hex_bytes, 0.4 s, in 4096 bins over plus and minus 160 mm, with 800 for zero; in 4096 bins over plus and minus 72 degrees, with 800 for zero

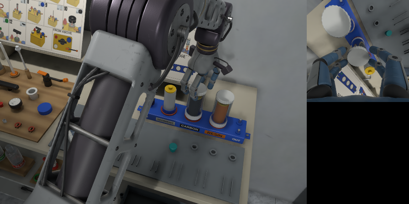R 155 579 626, 0 100 1, -72 0 -69, 56, tips 19 -36 146, 18 36 147, -18 35 146, -18 -36 146. Camera 748, 1 72 70, 100 -2 0

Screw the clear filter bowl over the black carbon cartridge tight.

8008008007FF800803A377FE83E8008007C17FF8007B67F78008417FF
